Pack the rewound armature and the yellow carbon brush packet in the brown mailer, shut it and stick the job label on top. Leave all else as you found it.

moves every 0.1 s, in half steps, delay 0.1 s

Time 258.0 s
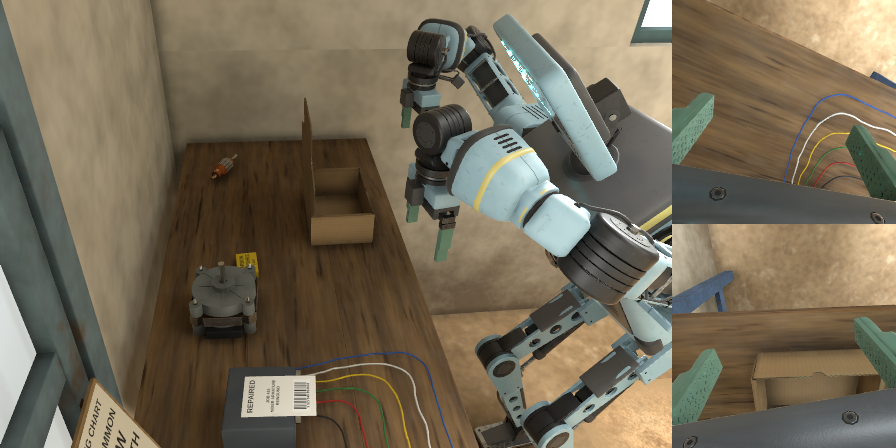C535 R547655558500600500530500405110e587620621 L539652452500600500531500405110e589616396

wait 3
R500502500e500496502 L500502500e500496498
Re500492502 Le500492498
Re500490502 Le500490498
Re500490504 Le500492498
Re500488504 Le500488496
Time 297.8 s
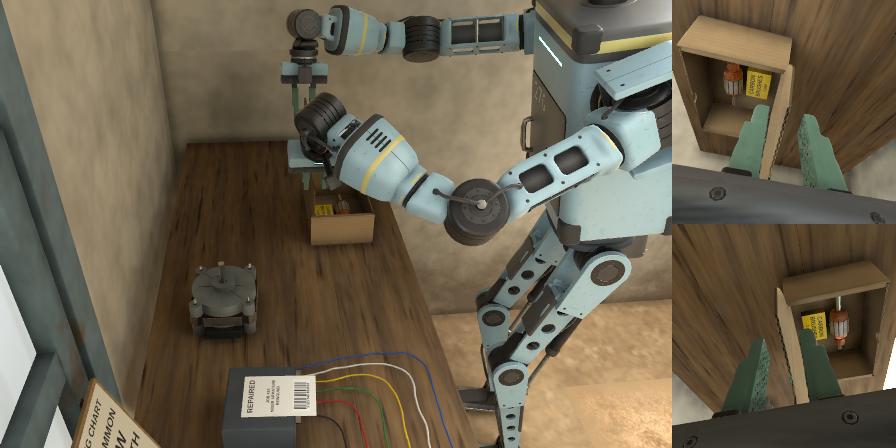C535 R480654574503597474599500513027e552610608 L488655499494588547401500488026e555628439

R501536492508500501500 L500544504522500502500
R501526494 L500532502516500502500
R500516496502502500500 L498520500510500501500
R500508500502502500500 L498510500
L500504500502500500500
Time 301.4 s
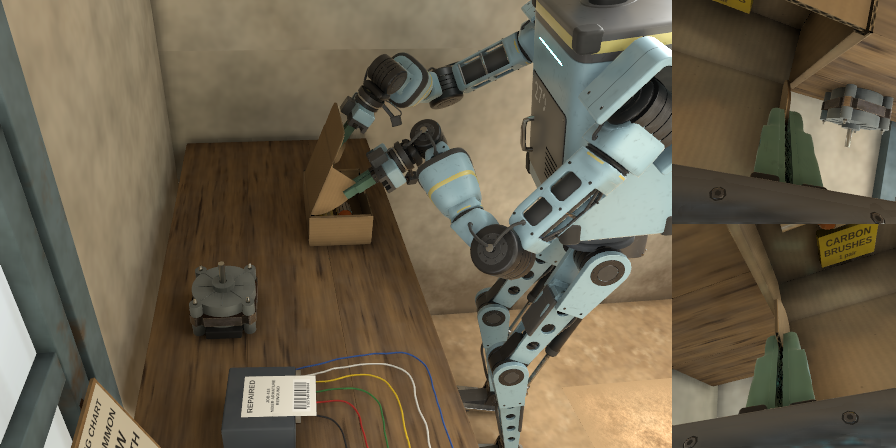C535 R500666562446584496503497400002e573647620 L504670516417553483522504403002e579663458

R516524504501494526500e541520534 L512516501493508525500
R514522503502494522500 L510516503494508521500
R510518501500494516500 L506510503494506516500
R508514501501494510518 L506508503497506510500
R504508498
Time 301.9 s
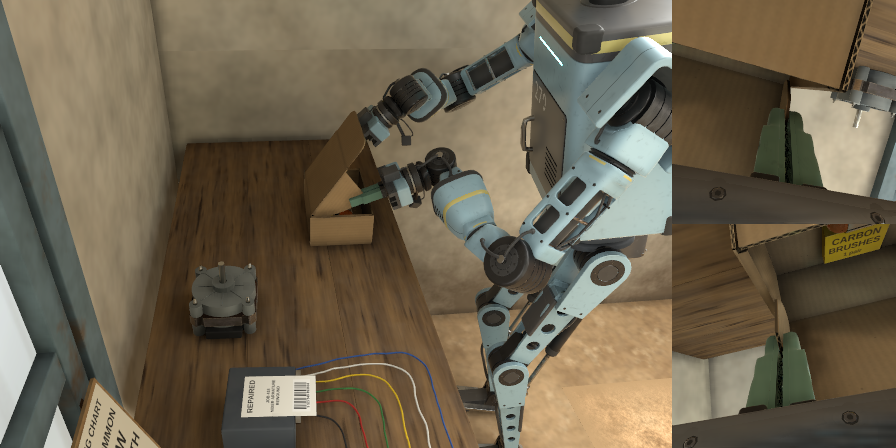C535 R504671563429570492508497400002e584653629 L507675516407533485517502401002e585666452

L500500504500502502500
hold
R500500502
R508492503
R520480504
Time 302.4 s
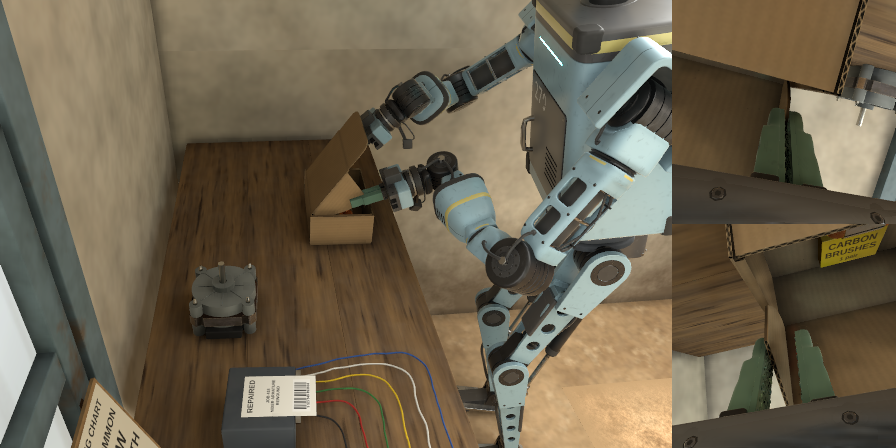C535 R504672563428569491510498400020e585653629 L508675516406531487515502401002e585666452

R538462504502498500500
R554446507508494499540
R559432510520482496540
R559420510533468491540
R553416509543456488540
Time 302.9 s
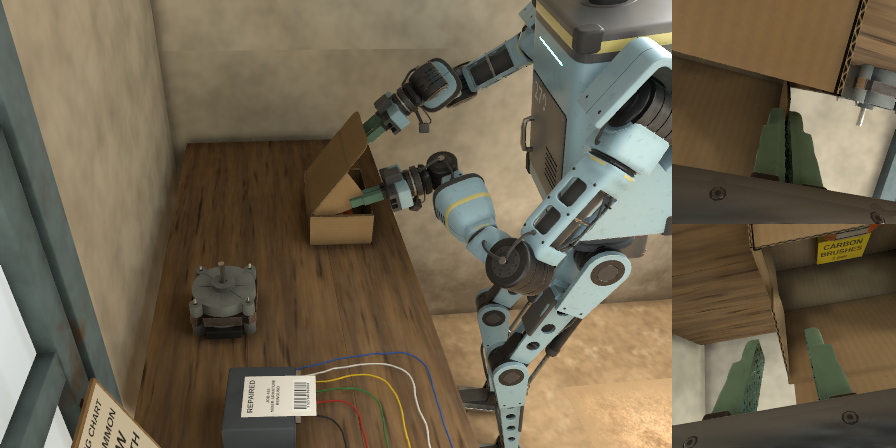C535 R515659565429570492516505401043e584650634 L508675516406531487515502401002e585666452

R546416507550448485530
R536424502552442483500e437406510
R526432497550440485500e440376518
R515440491546438484500e448358521
R503446486544436482500e459358510
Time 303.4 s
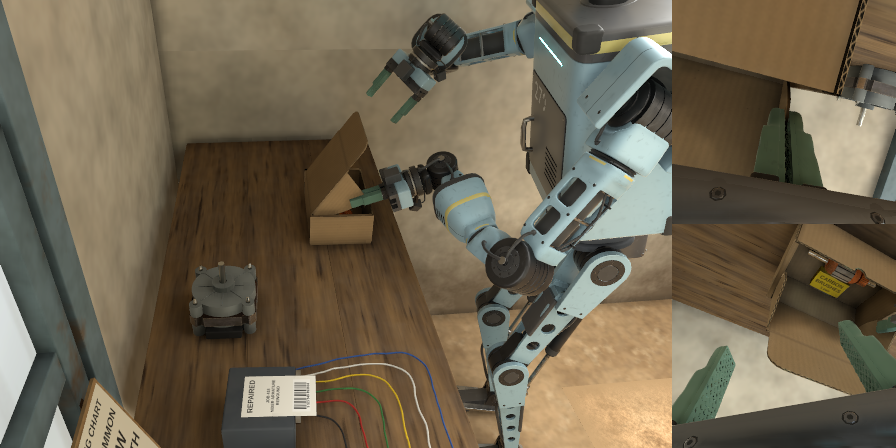C535 R527638565442581493562538431087e570627638 L507675516406531487515502401002e585666452

R492458481542436482500e469394491
R480464474538436484500
R466478462532442485500
R448486453523452488500
R427498443515470493500
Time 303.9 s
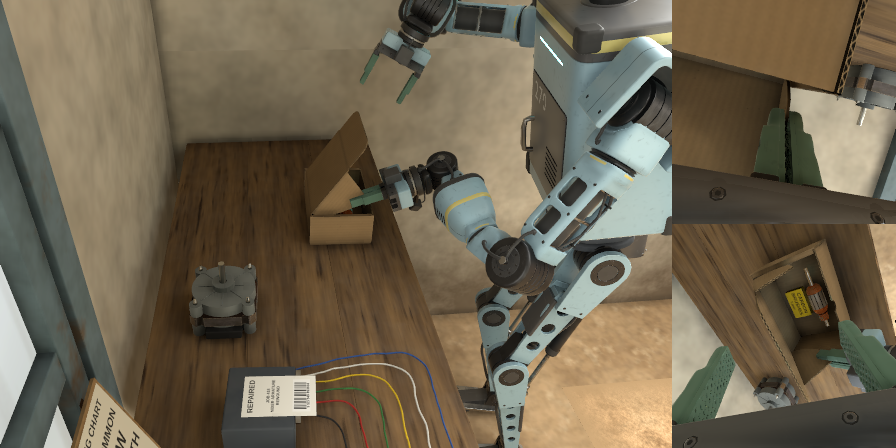C535 R523628559459591495591541495087e560601633 L507675516406531487515502401002e585666452

R412508435506486499500
R408518435502494502500
R411522441
R432520455
R457514472
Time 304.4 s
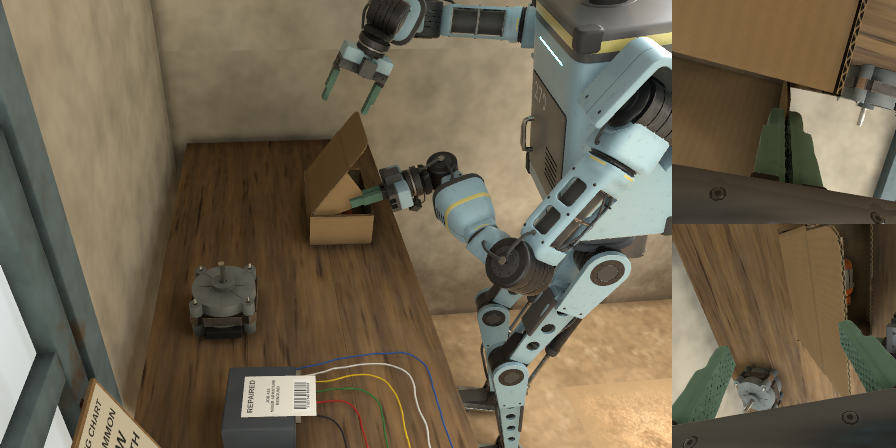C535 R501631542464593496592537512087e552599612 L507675516406531487515502401002e585666452

R477506488 L502498500
hold
hold
hold
R504506500
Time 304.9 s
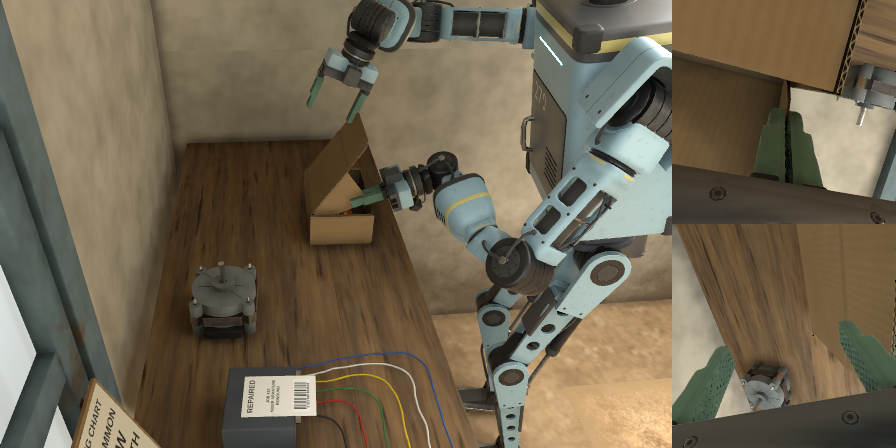C535 R495633538463593495592538512087e551599607 L508675516406531487515502401002e585666451

R506514501500502500500
R512524501
R518532502500502498500
R520536502501502492500
R520534504501502488500
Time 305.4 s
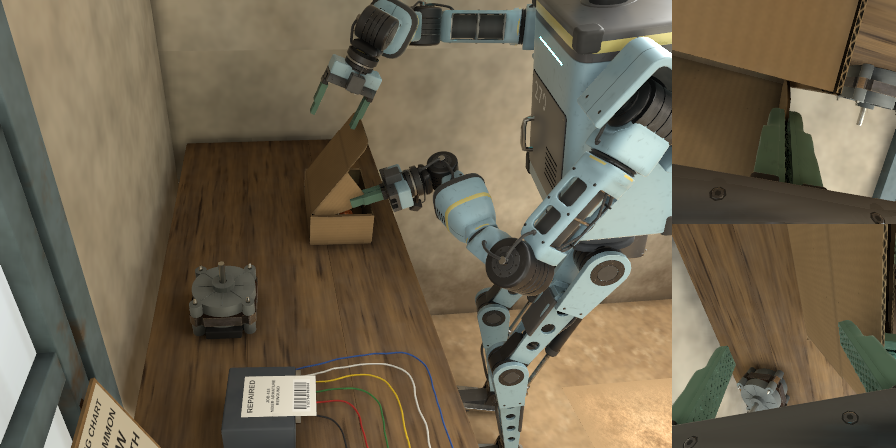C535 R498638538463593496592537510087e551602608 L508675516406531487515502401002e585666451

R522534502502500484500
R522538502502500480500e498510496
R520542502502500478500e499510490
R516546502502500476500
R516548502502500476500 L498496500
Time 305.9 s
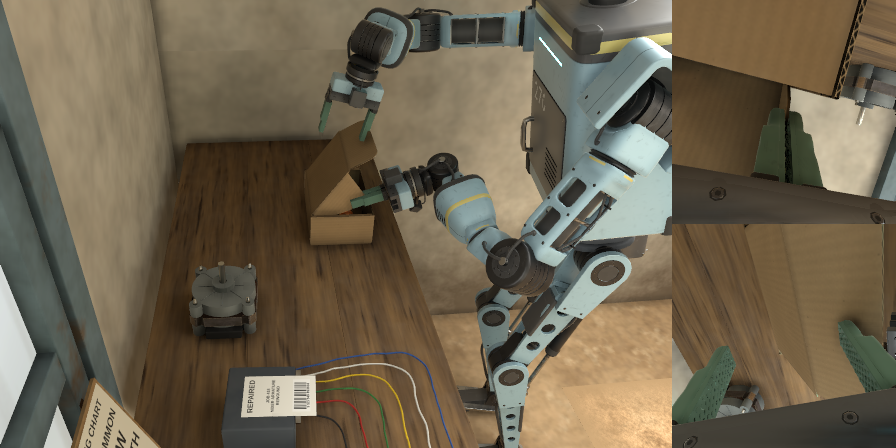C535 R503647539478598498597522510086e551606607 L508676516406530486515502401002e585666451

R516554502503500474500
R512552501503500474500
R508550501503500474500
R500548500503500474500
R494542499502500476500
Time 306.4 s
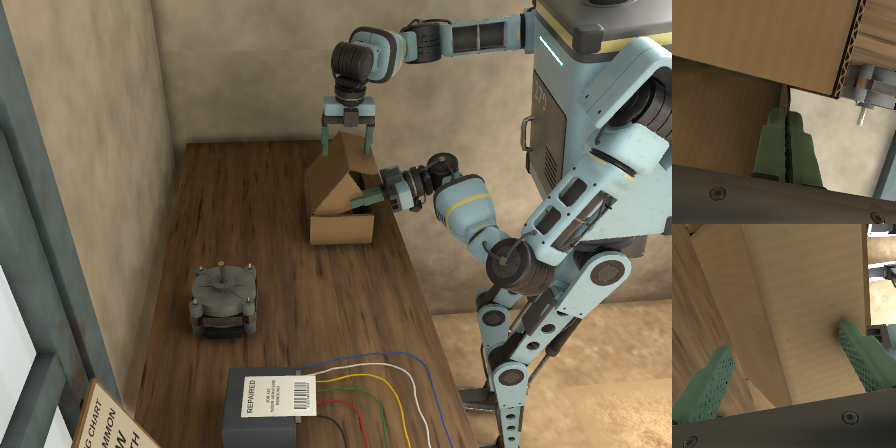C535 R506659539502600500599498510087e551611601 L508676516406531487515502401002e585666451

R494532499502500482500
R496522500501500490500 L500496500500500502518
R498512500500500496500
hold
hold
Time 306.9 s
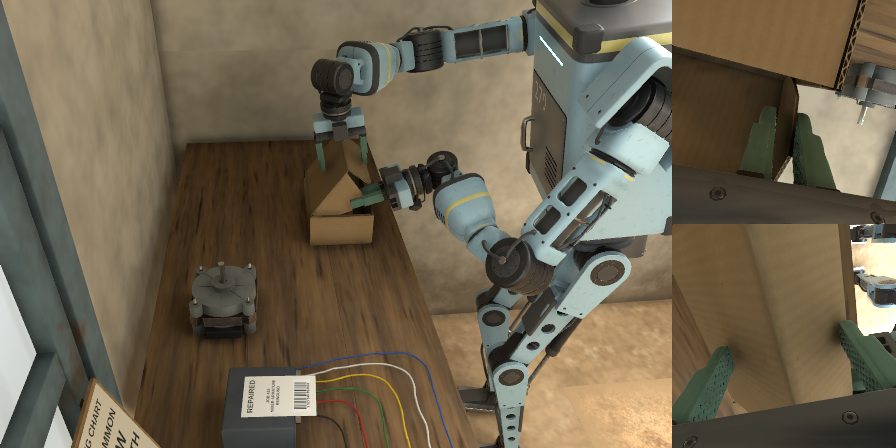C535 R506666539517598502598483510087e551612592 L507675516406531487515502401020e585666451

L502502500
L512498501
L526492503
L546486501e511506495
L559482496e515508489
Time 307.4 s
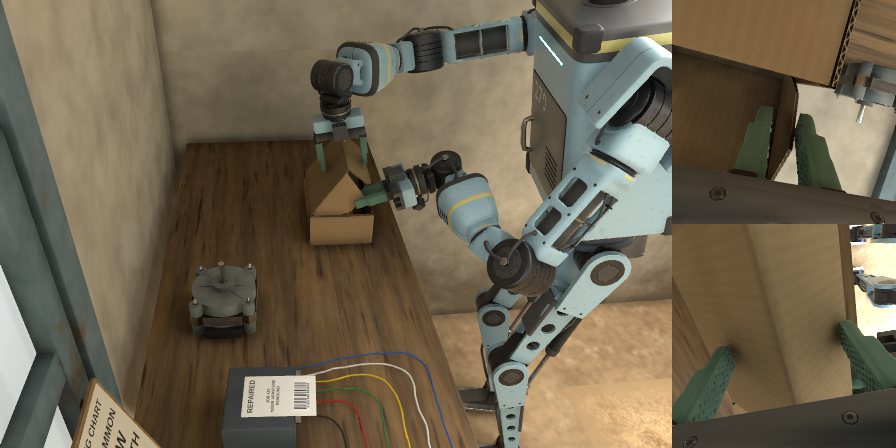C535 R506666539517598502598482510087e551612592 L510674516406531487515502401020e586667451

L553484473e521506472
R498502500500500502493 L533488447502496500500e523498452
R496502500500500504500 L510496421512492499500e524490436
R494504499499500508488 L490500402522484498540e527484426
R490508501499500512500 L475502389537476496540e529484429
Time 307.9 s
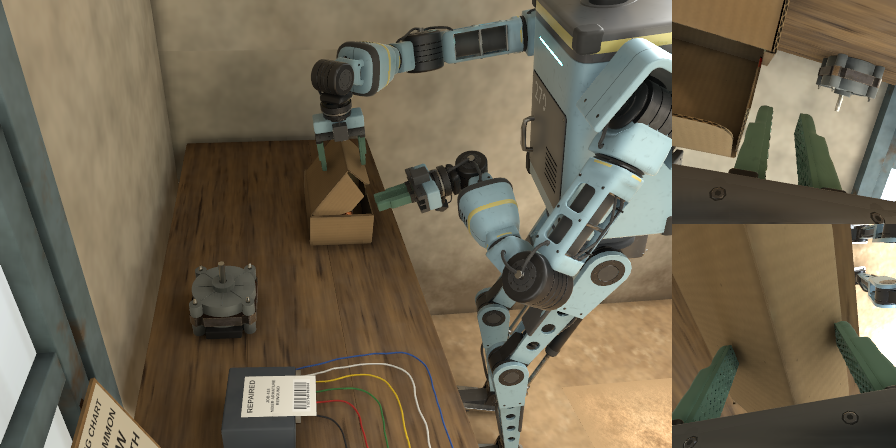C535 R505666539516599501598484510081e551613592 L521670506406531485517506402020e592667441

R490508499498500516488 L466498382547468497540e528482437
R488510501500500518500 L464502376546464499527e528480440
R490510499498500518492 L462500374546464501500e528476442
R494514499498500522495 L466502376544466500500e527474446
R500518500498500524500 L468500376540466500500e527474450
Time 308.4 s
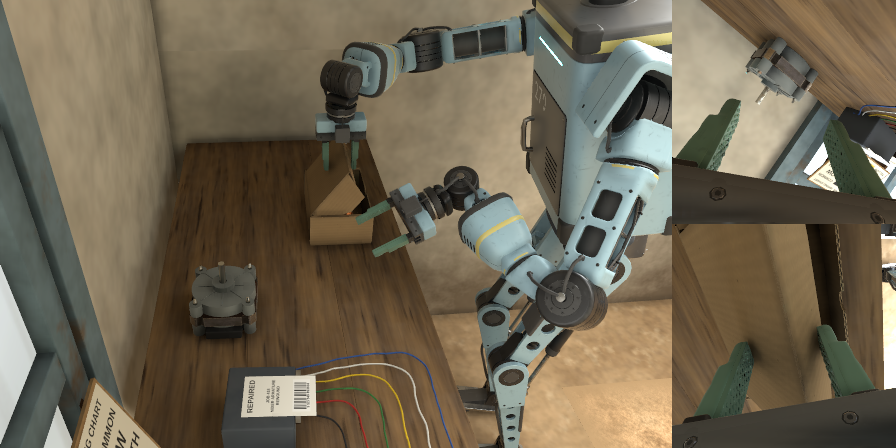C535 R503668539502600500599498510052e551614597 L513671473413542474544542421070e600661423

R504520502497500526500 L470498374536464502500e525472454
R508524503497500528500 L472500373534466503500e524472456
R512526503497498526497 L474500373534466505500e524472460
R514528501498498522505 L476500375532468505500e520474464
R514524501498500516500 L476498375530468505500e517474470
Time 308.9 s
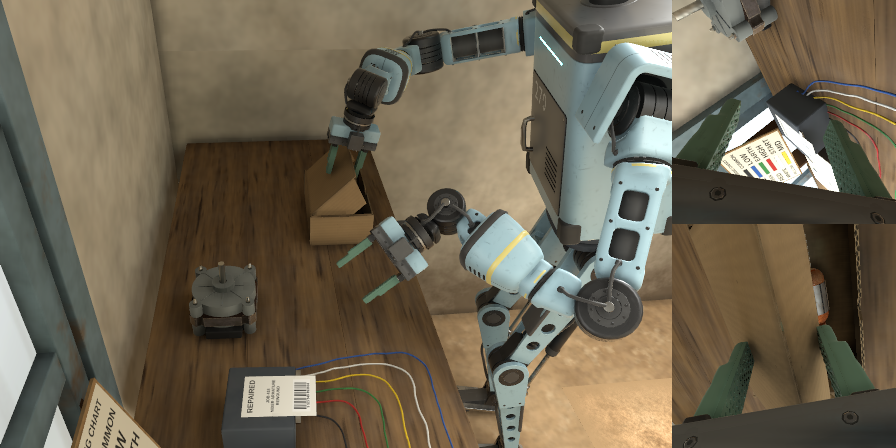C535 R504672539477597497597523510053e554619608 L505671439422551463563566458070e607653410

R514524501499500510500 L478502375528468505500e513478475
R512520503502500502497 L478496377525468507500e508480481
R514522503502500496503 L483502386521472506500e505486486
R512516501501500494500 L488498414516480506500e501490490
R510516501501500492500 L493500447510486503500e499494494
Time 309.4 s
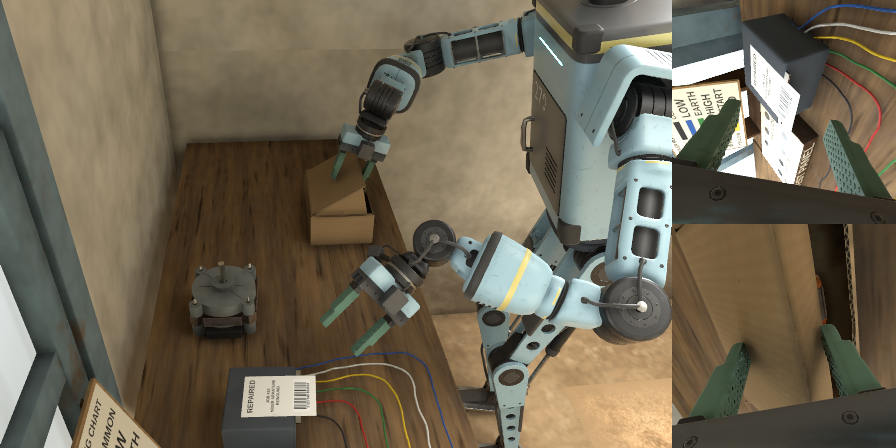C535 R507677539468595497594532510060e556622612 L500670405431557456565576496070e610648404

R508512501501500492500 L496498476e498496498
R506508501
L500502500
hold
hold
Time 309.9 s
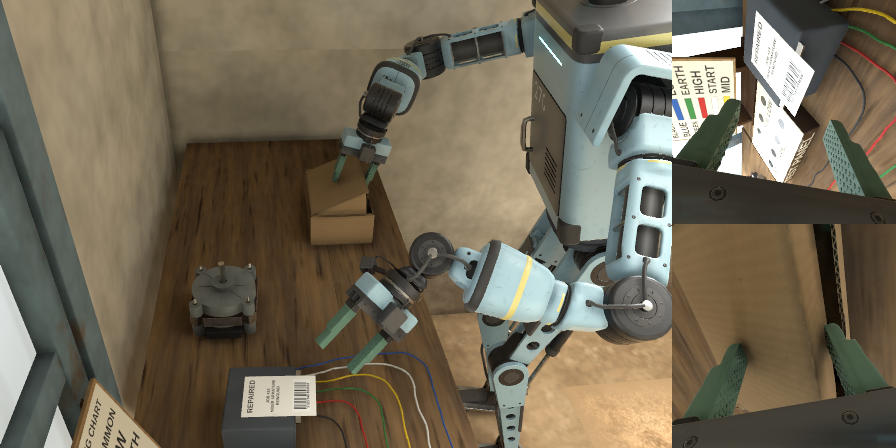C535 R509679539472596497595529510065e556623611 L499670398433558454564577503070e610647403

hold
R502504500501500494500 L494504497
R504506500501500490504 L487510493
R506508501501500486500 L477518486
R508510503502500482504 L468524481
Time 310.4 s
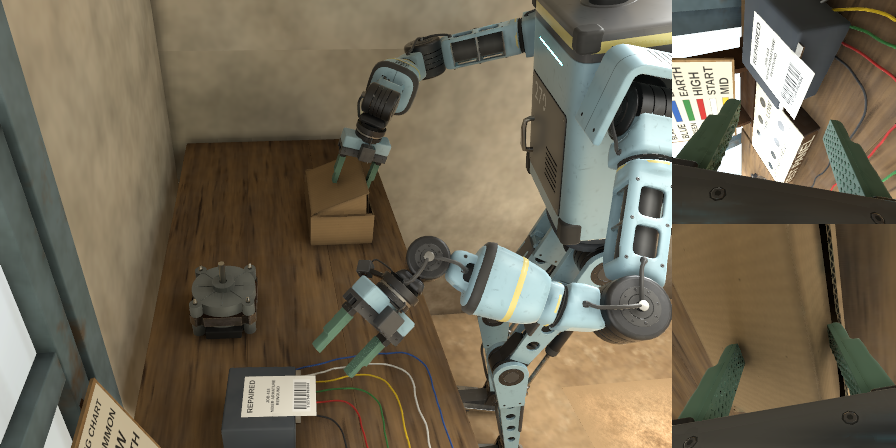C535 R510679539475597497596525510070e556623611 L497672397433558454564577503070e609647404

R510512503502500478500 L462530478
R510512501502500478504 L462530478
R510514501502500482500 L468524483500502500500
R508518501502500484500 L475518485
R508518501503500486500 L485514490
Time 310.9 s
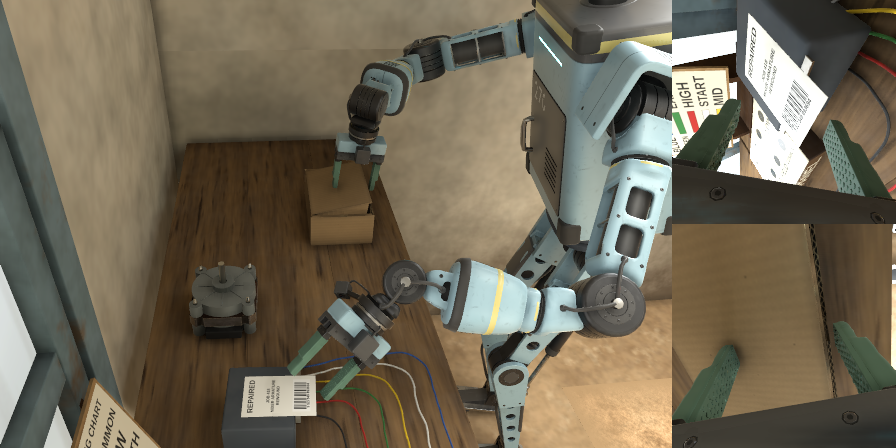C535 R512681540491600499599509510079e555623607 L488679391433558454564577503070e602649408

R506516501503500490500 L490508495500500500460
R506510503501500494500 L496502498500500500460
R504504502 L500500498500500500460
R502486500e496486502 L500498500500500500460
R498468500500500500500 L494496499500500502468
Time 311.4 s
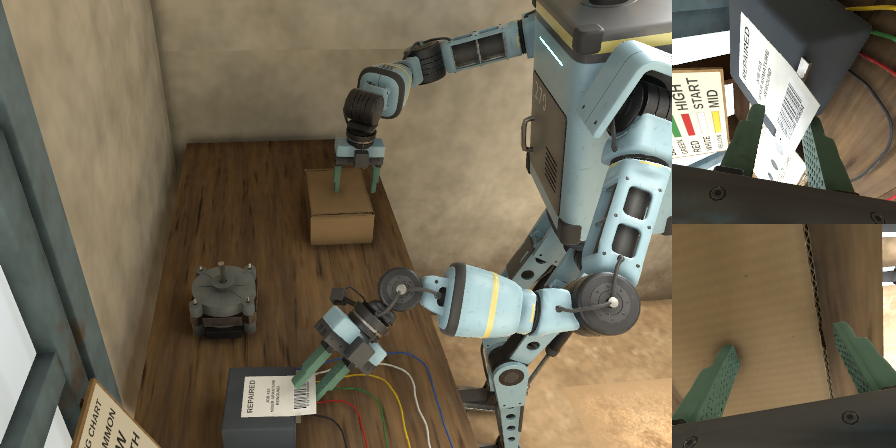C535 R513683540497600500599503511078e555624605 L487681390433559454565576503025e600650409

R487450507499500510503
R482446518498500516460
R472454543498500518460
R459470566499500514460
R451486588499500510469
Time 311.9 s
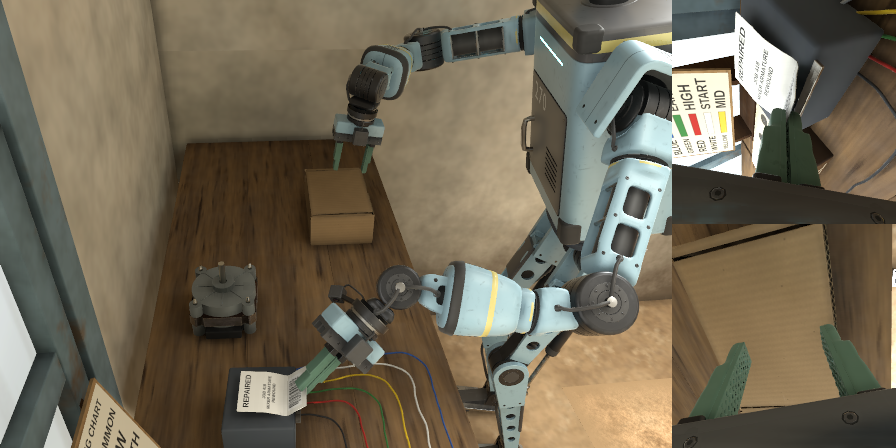C535 R508671547485599498598515510052e555618612 L486679390432557454563578503000e600650409

R450498600499500506500 L502508498
R452504600500500504500 L502504498
R457502590500500504500 L502498498
R467500567e511488531 L502486498
R480500542 L502472500
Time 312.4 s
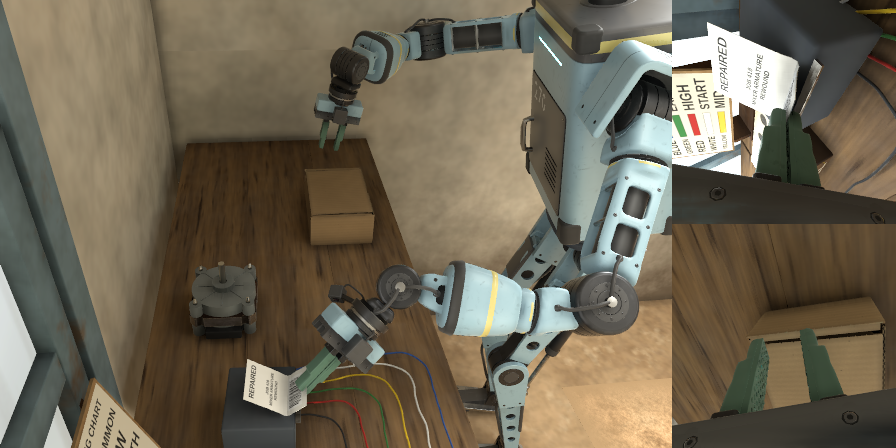C535 R495671572481598498598519510028e559617627 L486679390432558454564577503000e600649409

R490500519 L500462500e497482486
L500458500
R500500500 L502448500
L502444500
R500500500 L500444500
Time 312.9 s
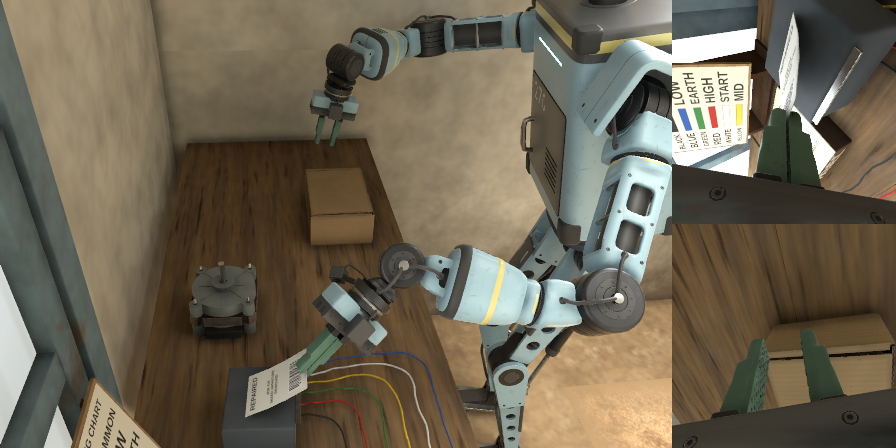C535 R493671575480598498597520510028e560615629 L486667390433558454564577503000e599645406

L498450500
L500464500
L500478500
L500490500e499490494
hold
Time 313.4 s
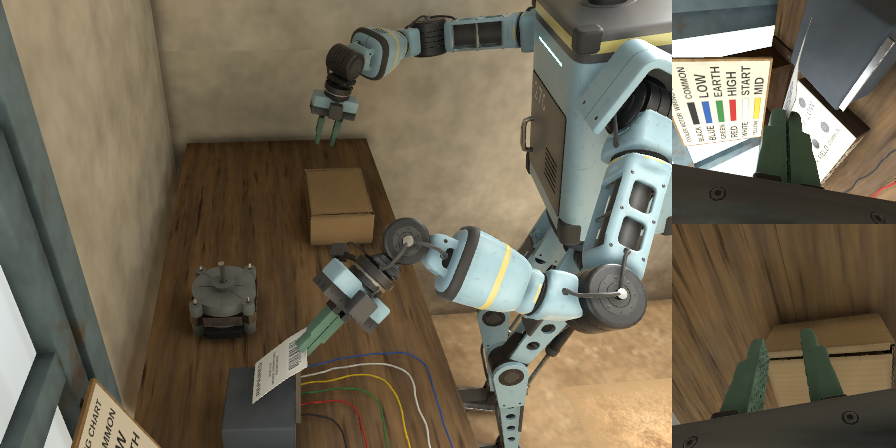C535 R493671575480598498597520510028e560615629 L486657390433558454564577503000e598642404

hold
hold
hold
L502498518502506498500
L506496541503514494500
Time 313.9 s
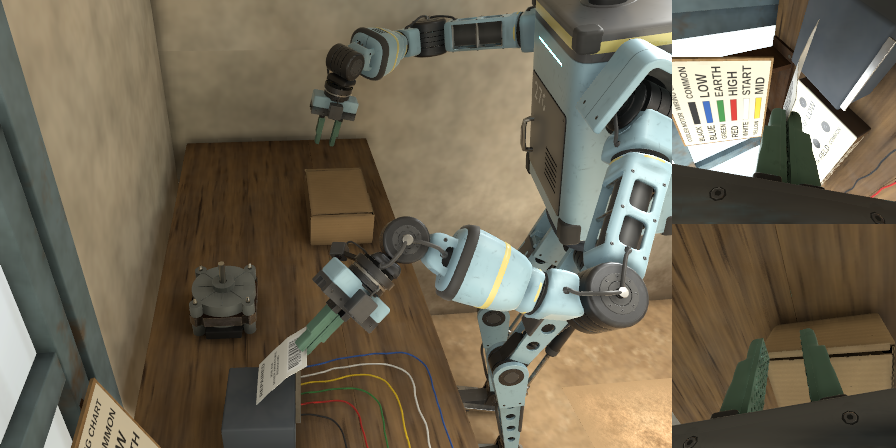C535 R493671575481598498597520510028e560615629 L486657390433558455564577503000e598641403

L509492573501526490500
L512492602501536488500
L514490620503542488500e501492494
L515492628503544488500e494492497
L515494630503544490500e487500505
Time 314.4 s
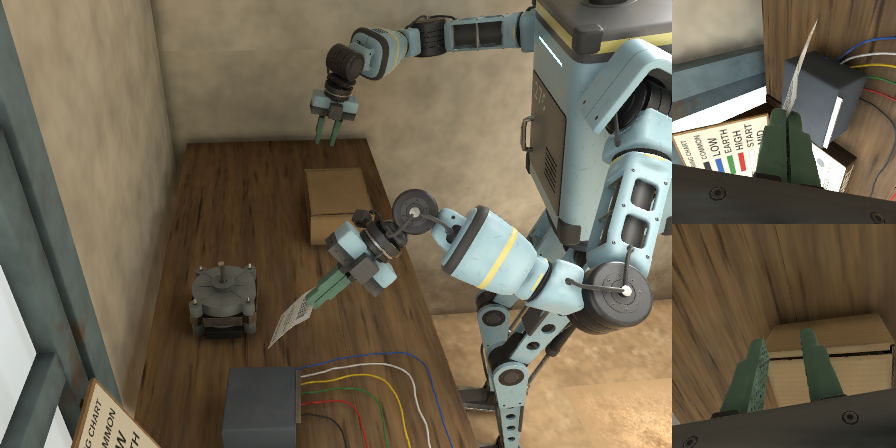C535 R493671575481598498597520510028e560615629 L489654415428566477569570484000e598640402

L515496634503544492500e482506514
L515498634503542494500e478510520
L513494632504542496500e474514523
R502504500500500500500 L513502632504540496500e471518529
L513500630504538500500
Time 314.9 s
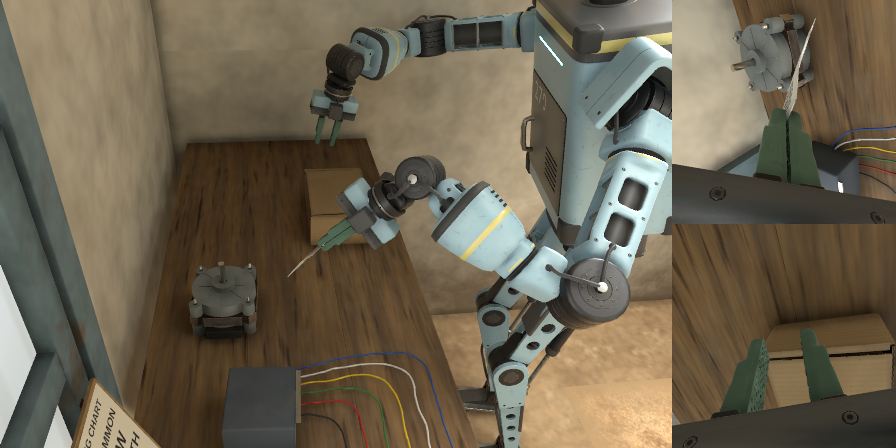C535 R493671575481598498598519510028e560615629 L493654451429570508562567459000e593642406

L513500630504538502500
L515506630504538502500
L511504630504536502500
L511506628504536504500
L511508630505536507500e467518553
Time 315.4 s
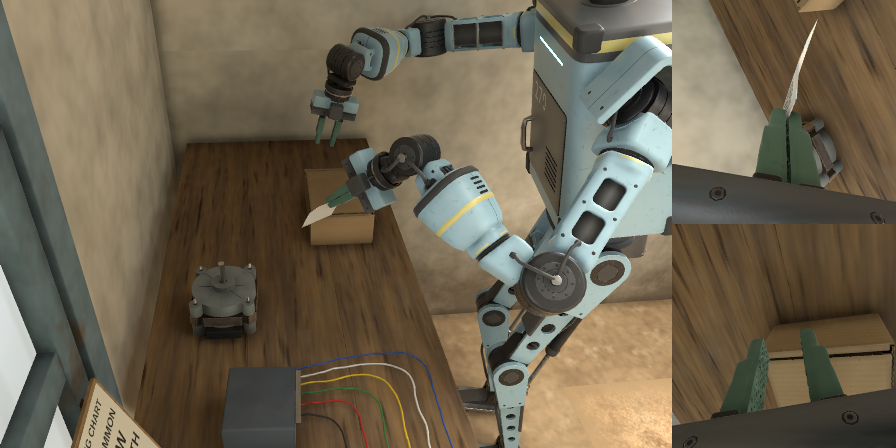C535 R493671575480598498597520510028e560615629 L496654487435568534543570442000e584648418

L513508628505534507500e466516555
L513508628505532507500e470516561
L512508626505532509500e471514565
L510510622505530509500e476512564
L511510612505526507500e478510560
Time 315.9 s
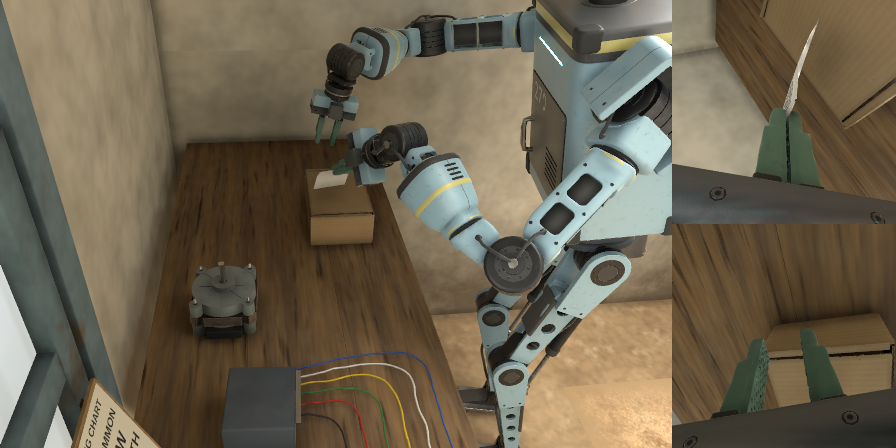C535 R493671575480598498597520510028e560615629 L499657522445562556518574436000e575652435

L508506581505520507500
L505506551504512504500
L502502522502506502500
L501498506
hold
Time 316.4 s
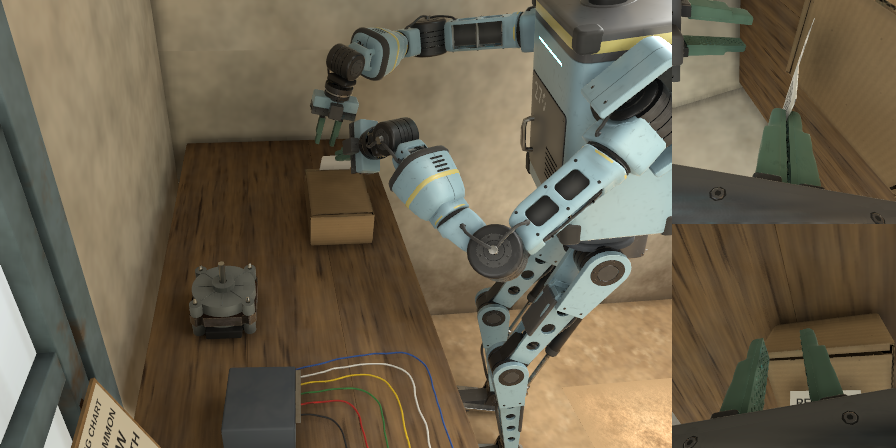C535 R493671575480598498597520510028e560615629 L500658539451558565506577436000e571654446

hold
L500506500
L500512502
L502520502
L504526500
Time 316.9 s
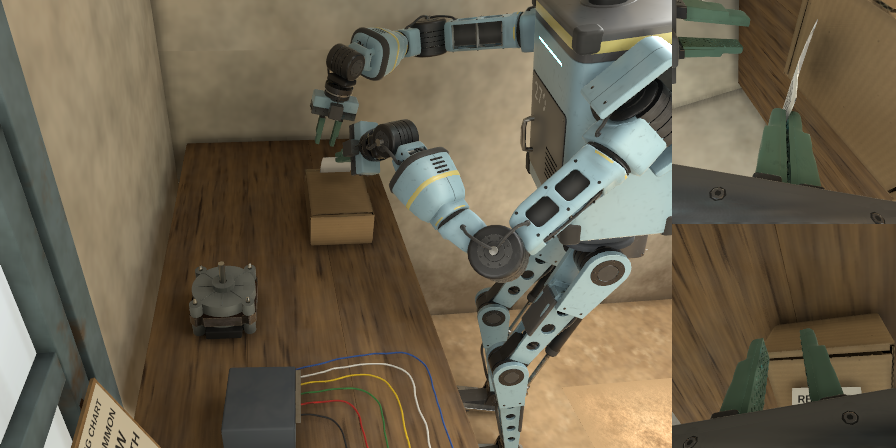C535 R493671575480598498597520510028e560615629 L501660539451558565507577436000e572654446

L502528496
L503526490
L503520486
R500500498 L502518484
R504502484500500498500 L502520484
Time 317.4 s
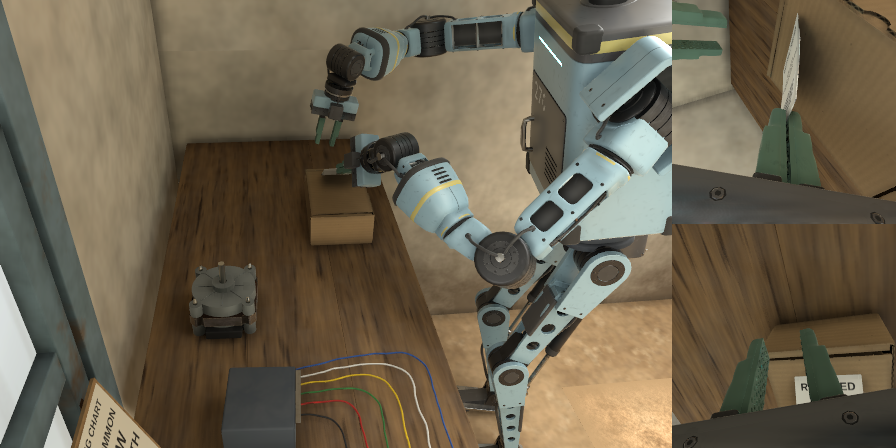C535 R493671575480598498597520510028e560615629 L501667537451558565507577436000e575657444

R509508467501500494500 L502522484
R516514439501500490500 L502522484
R523516414501500486500 L499522486
R528518402502500484500 L501524490
R527522406502502484500 L501524492
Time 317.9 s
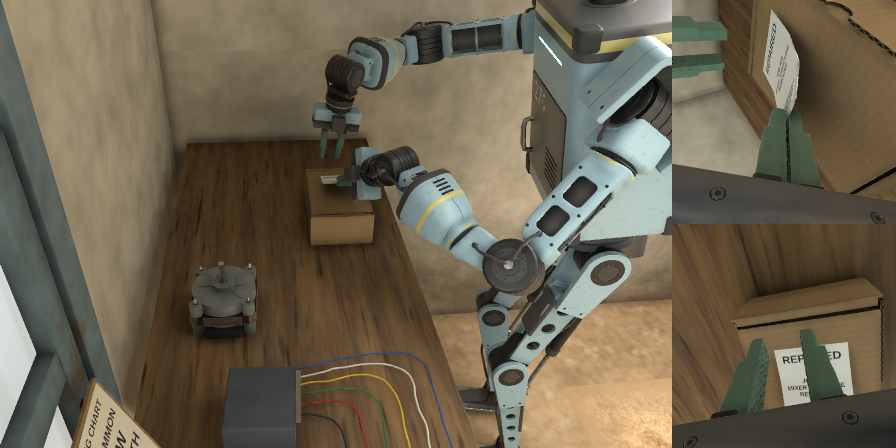C535 R497674560489599499599511511028e556617620 L502673533451558565507577436000e578658441

R521526426501502488500 L501524494
R513530447501500492500 L500524496
R507532471 L500518498
R501532486 L500510498
R498526496500500500500
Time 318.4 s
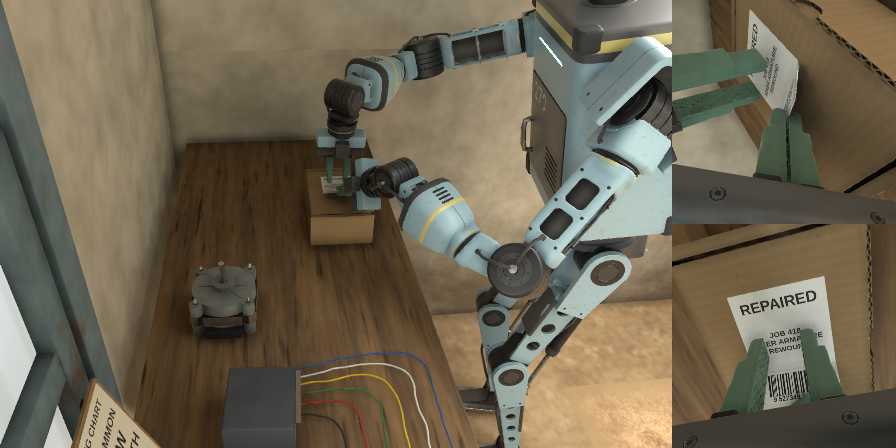C535 R502681545497600500599503510028e554620603 L502678531450558565506577437000e580659440

R498516496 L500506500
R500510496
hold
hold
hold
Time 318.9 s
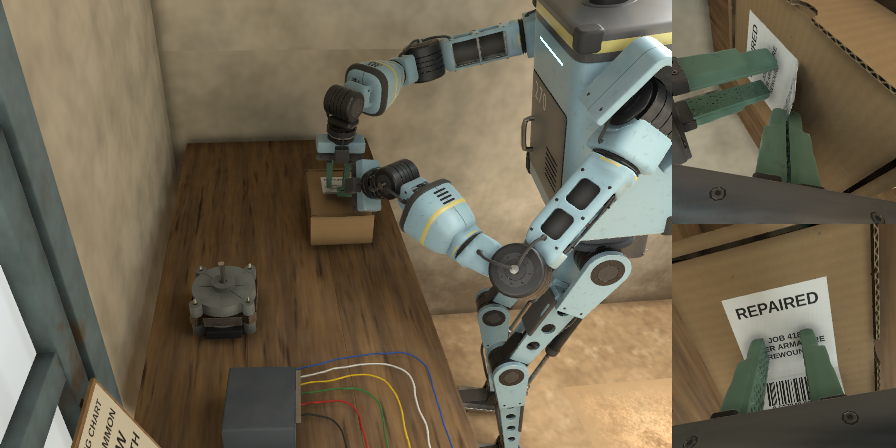C535 R502684544498600500599502510028e554622602 L502678532450557565505577436000e581660440

L498502500500500496513
hold
hold
hold
L500496498
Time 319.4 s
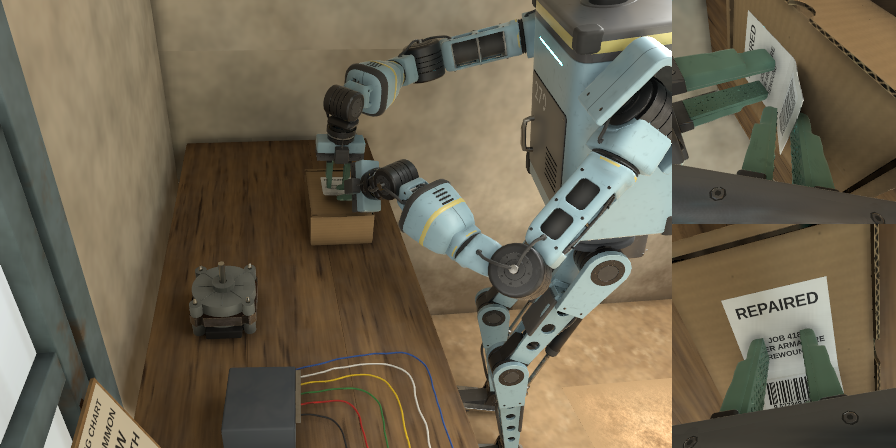C535 R502684544498600500599502510028e554622602 L502679531451558565507577436013e581660440

L503492494
L509486487
L519476474
R500504498 L528466463500500500522
R500496496 L535454449e516480441
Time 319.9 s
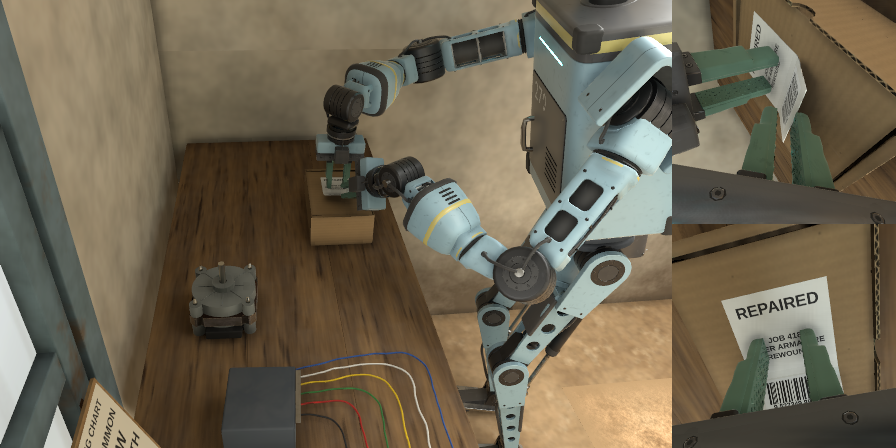C535 R502684544498600500599502510028e554622602 L505675527451558565507577436013e582659437

R501486494 L542446442
R499474486e494480495 L544444438
R502468478 L544448444
R503478466 L532462457
R504494460 L521478474
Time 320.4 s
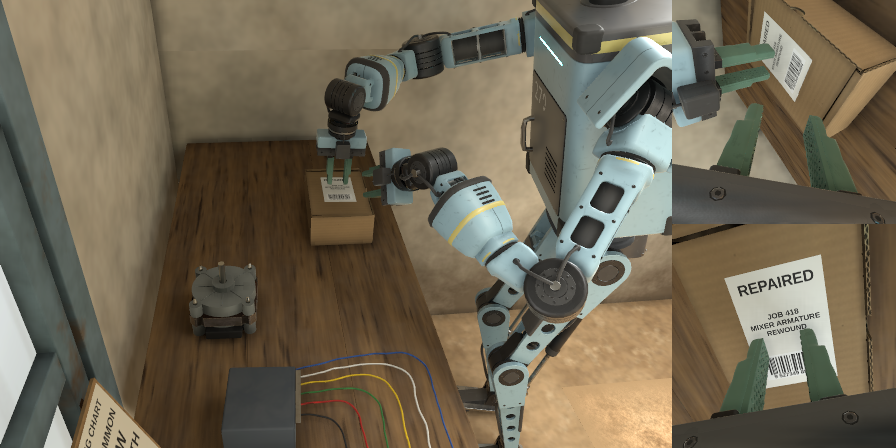C535 R502679540497600500599503510028e553619601 L517661512451558565507577436035e588652420

R501508466 L509490489
R502520480
R501530492 L500500500
R500528498
R500520500
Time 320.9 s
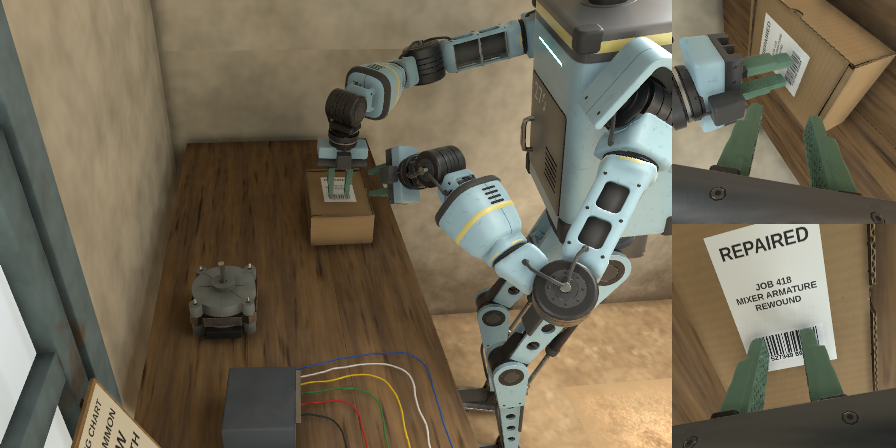C535 R503683534497600500599503510028e553620594 L519658510451558565507577436035e590650416

hold
R500492500
R502474502
R503448510500500502500
R510434523499500506532
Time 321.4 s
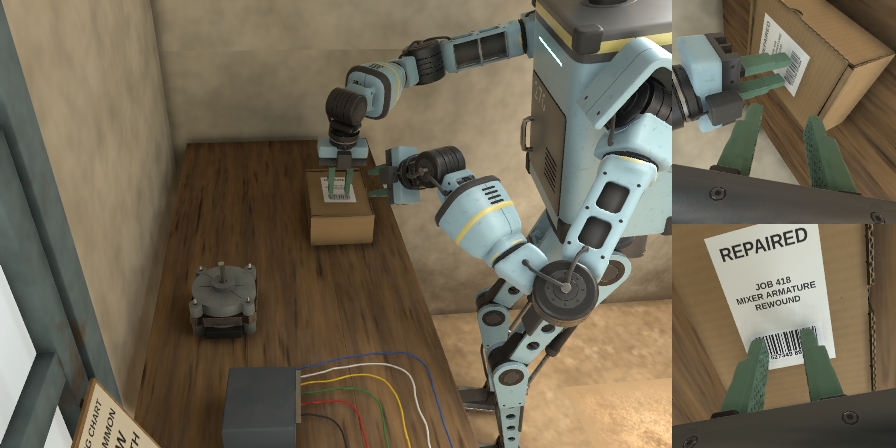C535 R503680534497600500599503510028e553620594 L518659510451558565507577436035e590650416

R518432542499500510500
R524438561499500514500
R529446569498500516500e514478598
R527450567499500514500
R521464552499500510500
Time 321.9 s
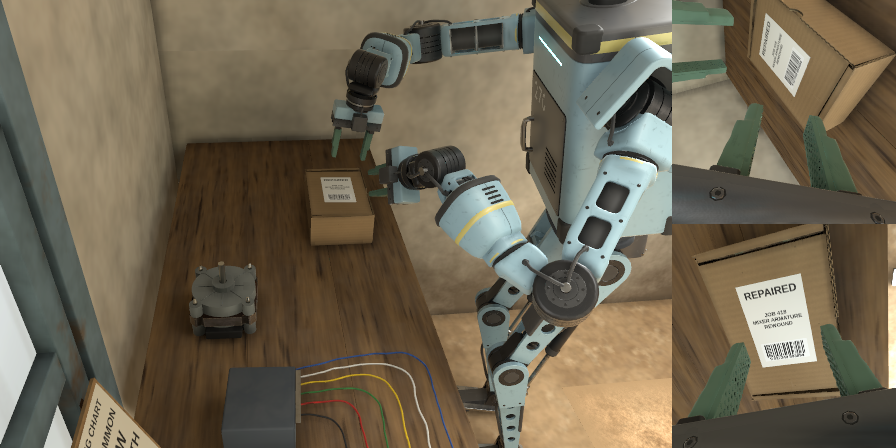C535 R508663549484599498598516510060e554614614 L519659510451558565507577436035e590650416

R513478533499500506500
R507490515
hold
R500500500500500500500
hold
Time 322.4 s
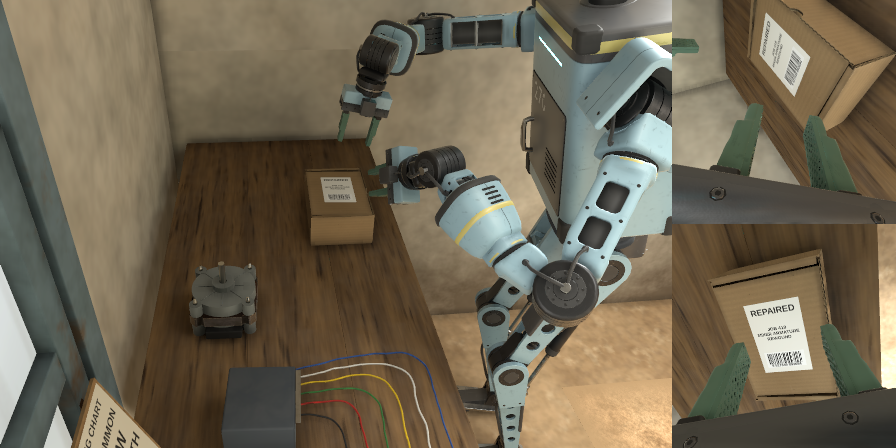C535 R511658555480598498598520510060e557612624 L519659510451558565507577436035e590650416

hold
hold
hold
hold
hold
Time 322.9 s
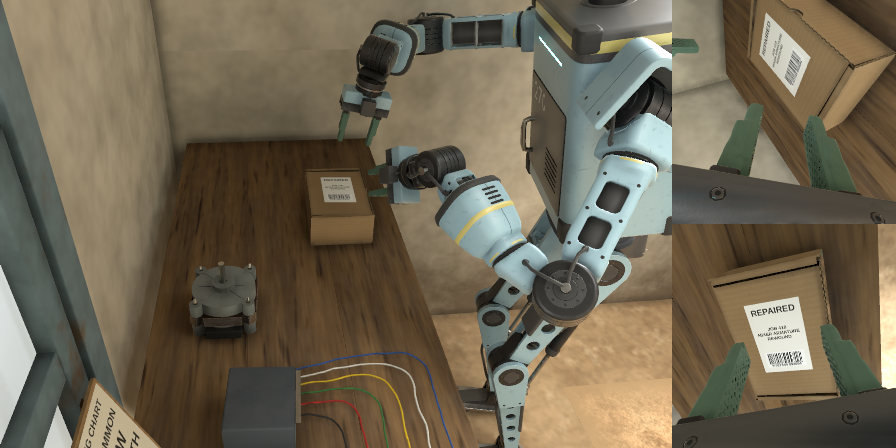C535 R511658555480598498597520510060e557612624 L519659510451558565507577436035e590650416

done
